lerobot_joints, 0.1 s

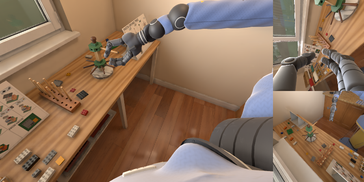R joints 117 68 -118 131 -23 10 -87, 663 -127 331, 31 80 -52, -22 -47 -85, 18, tips 0 -21 176, 15 20 178, -15 19 178. Torso joints 586. Base. Camera 125 -39 688, 59 -26 -76, -40 -91 0
{"j1.pos": 117.4, "j2.pos": 68.3, "j3.pos": -117.9, "j4.pos": 131.0, "j5.pos": -22.9, "j6.pos": 9.5, "j7.pos": -87.4, "grip.pos": 12, "thumb_x.pos": 0.0, "thumb_y.pos": -20.9, "thumb_z.pos": 176.3, "index_x.pos": 15.2, "index_y.pos": 19.6, "index_z.pos": 178.0, "middle_x.pos": -15.2, "middle_y.pos": 19.2, "middle_z.pos": 177.9, "t1.pos": 586.2, "forward.pos": 0.0, "left.pos": 0.0, "turn_left.pos": 0.0}

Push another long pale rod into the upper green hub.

{"j1.pos": 117.2, "j2.pos": 60.5, "j3.pos": -117.4, "j4.pos": 128.0, "j5.pos": -24.2, "j6.pos": 10.8, "j7.pos": -73.8, "grip.pos": 12, "thumb_x.pos": 0.0, "thumb_y.pos": -21.4, "thumb_z.pos": 176.2, "index_x.pos": 15.2, "index_y.pos": 20.3, "index_z.pos": 178.1, "middle_x.pos": -15.2, "middle_y.pos": 19.0, "middle_z.pos": 177.7, "t1.pos": 586.2, "forward.pos": 0.0, "left.pos": 0.0, "turn_left.pos": 0.0}
